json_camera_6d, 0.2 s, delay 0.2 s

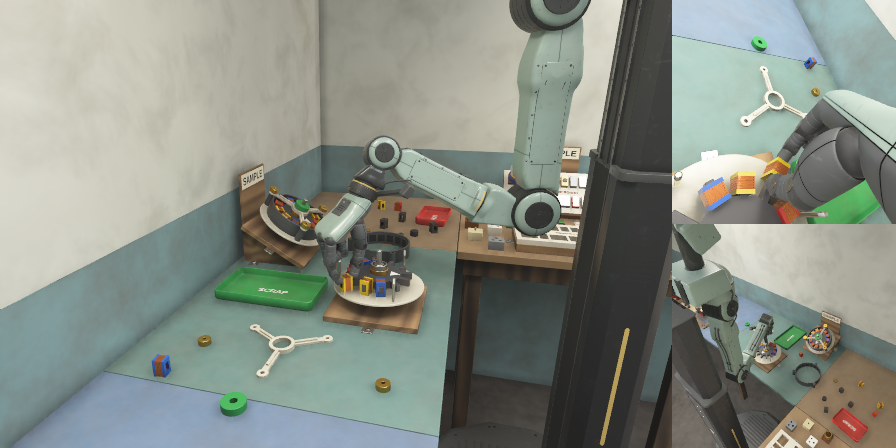R 22 105 985, 10 93 37, -86 27 -44, 6, tips 20 40 148, 21 77 150, 8 54 76, -14 51 67. Base. Camera 512, 0 -95 -32
{"arm": {"position": [0.022, 0.105, 0.985], "rotation": [0.504, 0.269, -0.821, -0.858, 0.268, -0.439], "gripper": 0.006, "thumb": [0.020, 0.040, 0.148], "index": [0.021, 0.077, 0.150], "middle": [0.008, 0.054, 0.076], "ring": [-0.014, 0.051, 0.067]}, "base": [0.000, 0.000, 0.000]}

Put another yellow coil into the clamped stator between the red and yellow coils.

{"arm": {"position": [0.030, 0.105, 0.991], "rotation": [0.505, 0.268, -0.821, -0.857, 0.269, -0.440], "gripper": 0.000, "thumb": [0.021, 0.046, 0.147], "index": [0.022, 0.068, 0.148], "middle": [0.008, 0.054, 0.076], "ring": [-0.014, 0.051, 0.067]}, "base": [0.000, 0.000, 0.000]}
